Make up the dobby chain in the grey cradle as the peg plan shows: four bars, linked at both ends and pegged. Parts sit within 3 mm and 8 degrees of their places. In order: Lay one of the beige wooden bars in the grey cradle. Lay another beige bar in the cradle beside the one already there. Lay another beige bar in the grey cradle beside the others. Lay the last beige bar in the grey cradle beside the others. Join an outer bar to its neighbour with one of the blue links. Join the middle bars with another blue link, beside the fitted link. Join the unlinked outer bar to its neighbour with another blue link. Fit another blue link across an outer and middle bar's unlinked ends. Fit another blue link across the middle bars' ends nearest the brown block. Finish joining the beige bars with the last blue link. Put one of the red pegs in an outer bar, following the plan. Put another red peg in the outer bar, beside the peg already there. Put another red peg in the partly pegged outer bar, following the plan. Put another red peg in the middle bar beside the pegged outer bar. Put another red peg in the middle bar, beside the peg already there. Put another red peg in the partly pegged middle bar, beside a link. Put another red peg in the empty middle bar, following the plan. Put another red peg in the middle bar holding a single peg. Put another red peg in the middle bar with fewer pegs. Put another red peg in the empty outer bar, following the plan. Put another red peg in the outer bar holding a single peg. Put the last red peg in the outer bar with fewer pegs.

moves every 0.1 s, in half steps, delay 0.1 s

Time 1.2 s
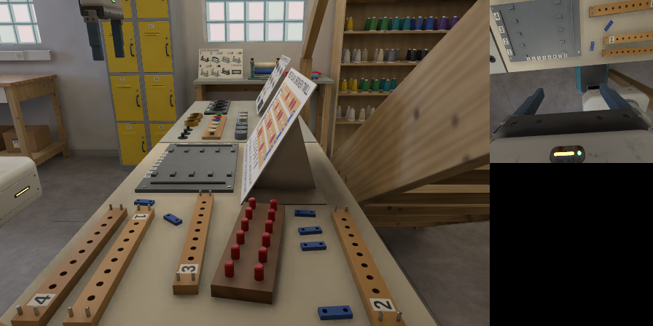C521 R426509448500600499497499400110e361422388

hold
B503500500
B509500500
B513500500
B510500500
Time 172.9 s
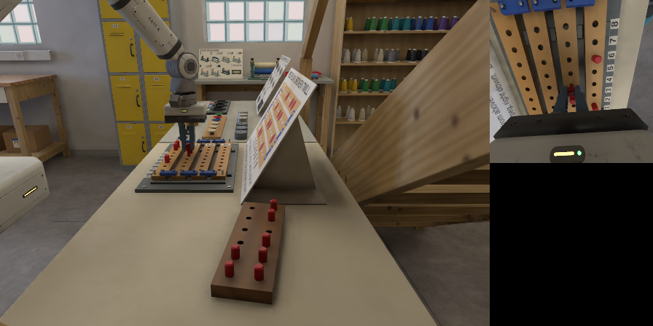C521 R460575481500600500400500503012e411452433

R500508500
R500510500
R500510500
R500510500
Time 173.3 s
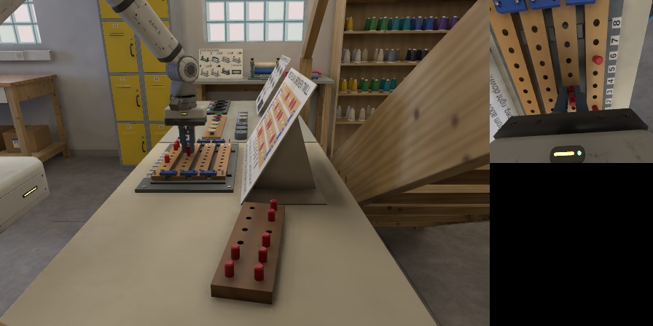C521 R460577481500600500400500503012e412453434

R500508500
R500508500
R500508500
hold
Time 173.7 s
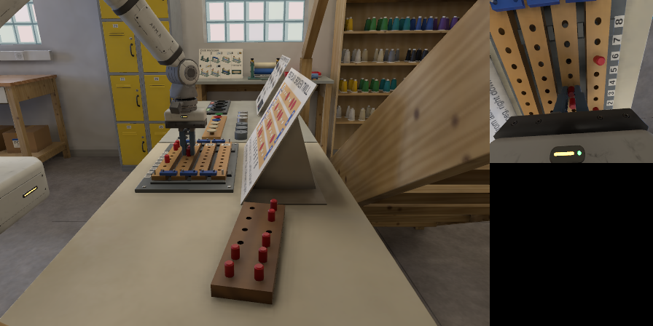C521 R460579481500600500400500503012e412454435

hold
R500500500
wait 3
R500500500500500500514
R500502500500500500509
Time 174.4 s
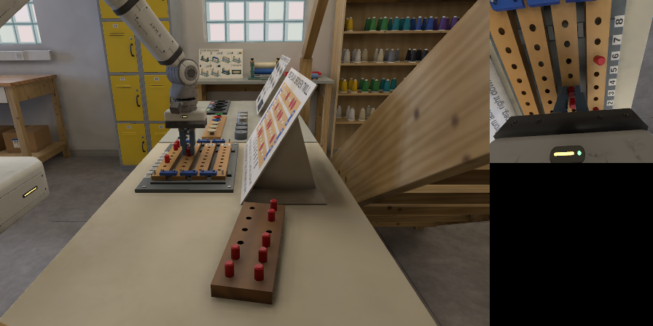C521 R460579481500600500400500503012e412454435

R500504500
hold
hold
hold
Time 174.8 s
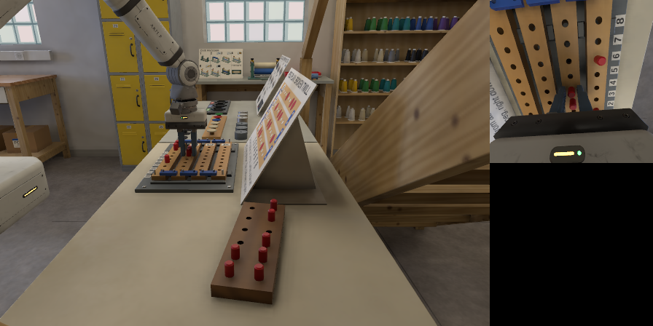C521 R460579481500600500400500503021e413455435

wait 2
R500476497
R503454490
R516454459
R533468427500500500503
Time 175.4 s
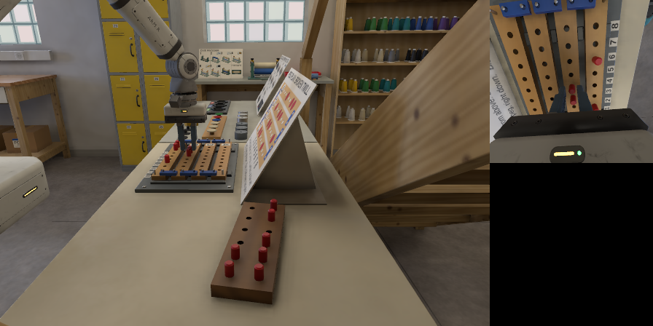C521 R461573479500600500400500503021e411452433

R543484407
R542492401
R542498401
R545500401
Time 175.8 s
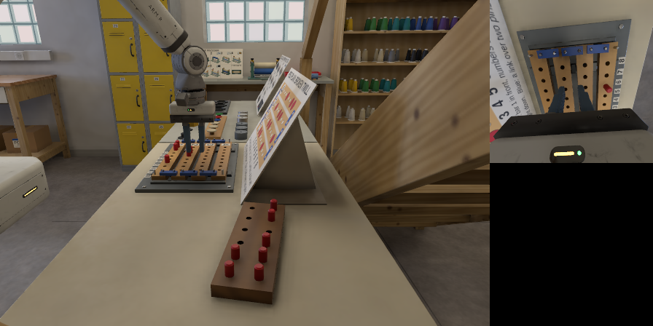C521 R469570460500600500400500503024e413447422

R545500401
R545498401
R543498400
R543500400
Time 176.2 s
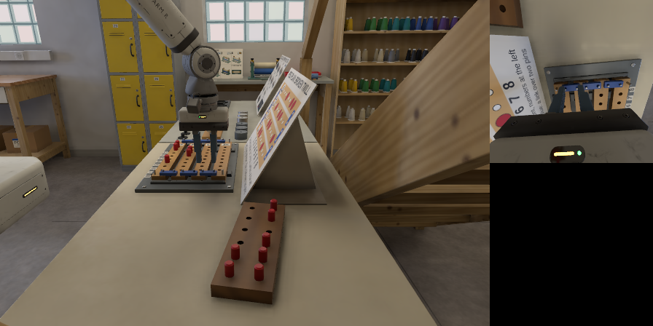C521 R479570439500600501400500503024e418446412

R543500400
R543500400
R543500400
R544500403498500499500
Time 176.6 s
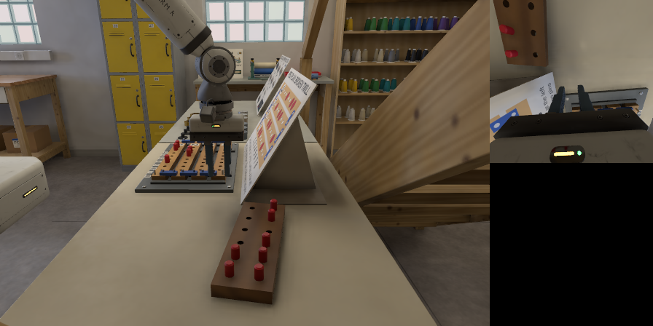C521 R488570418500600501400500503024e423446401

R544498403
R542500401
R543500400
R543500400
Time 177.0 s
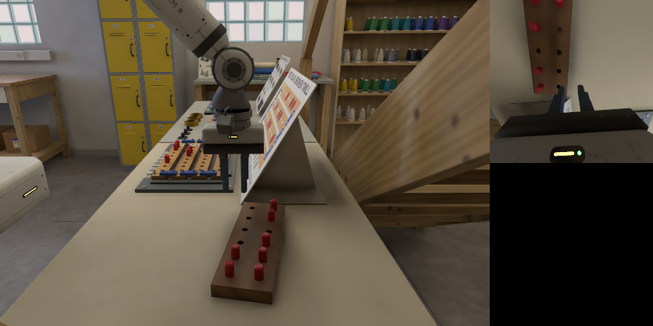C521 R497570397500600500400500503024e427448391

R545500401
R542502404
R535502417
R528504433
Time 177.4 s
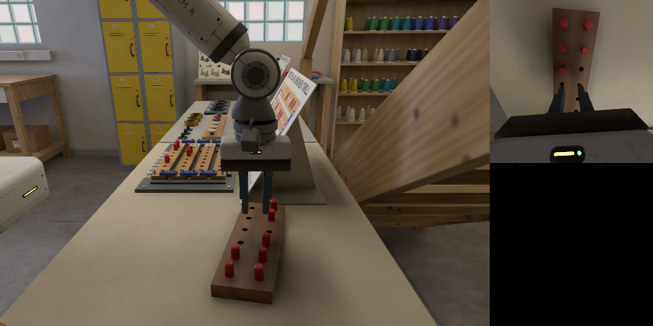C521 R506571376500600500400500503024e432453381

R516510462
R506514485
R502512497
R500506500
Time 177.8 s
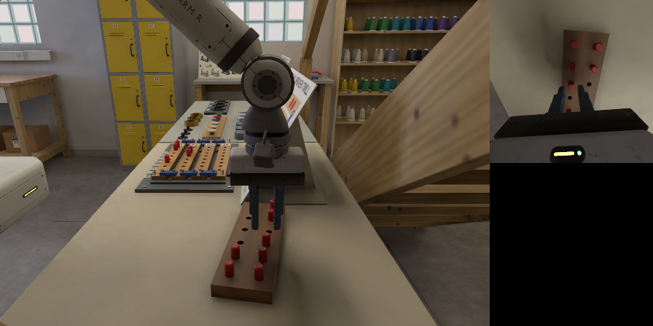C521 R509573369500600500400500503024e435456376

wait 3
R500500500
hold
hold
R500514500
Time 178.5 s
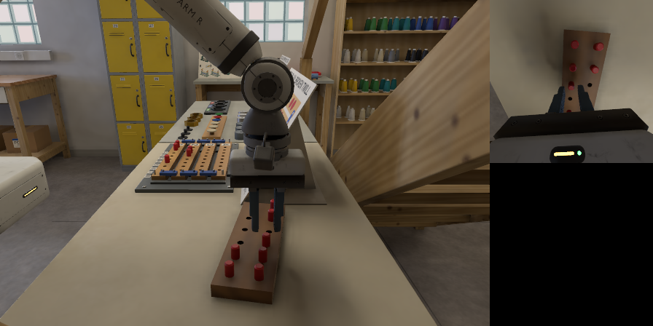C521 R509573369500600500400500503024e436457376

R500528500
R500534500
R500528500
R498516499
